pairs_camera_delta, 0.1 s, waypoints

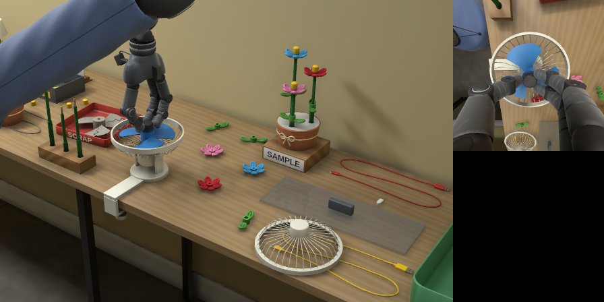R -194 -72 1676, -2 88 48, 62 -37 69, 20, tips 0 -22 176, 15 19 178, -15 21 177. Base. Camera 903, 1 -87 -49

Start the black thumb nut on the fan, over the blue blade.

position x=+0 y=-1 z=+0 rotation rx=+0.4 ry=-8.5 rz=-4.8 grip=+4 thumb thumb_x=+0 thumb_y=-2 thumb_z=-1 index index_x=+0 index_y=+4 index_z=-1 middle middle_x=+0 middle_y=+3 middle_z=+0 | base forward=+0 left=+0 turn_left=+0.0
